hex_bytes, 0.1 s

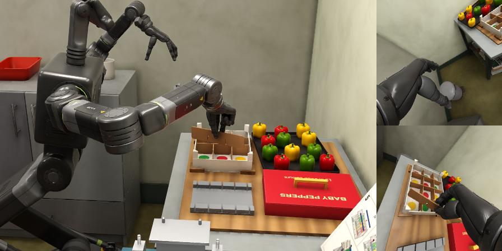R 97 567 1351, 4 100 8, 47 -9 88, 0, tips 15 41 124, 23 53 126, 6 53 125, -9 41 58, -21 38 54. L -114 467 1944, 0 100 0, -100 0 -4, 96, tips 15 12 123, 21 -106 124, 4 -106 125, -13 -107 122, -28 -104 102. Base. Camera 1517, 0 37 93, 100 -1 0

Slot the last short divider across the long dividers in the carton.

80089681E7EF814716FFF800800800800800800800800800800800800800800800800800800800800800000800800800800800800800800800800800800800800800800800800
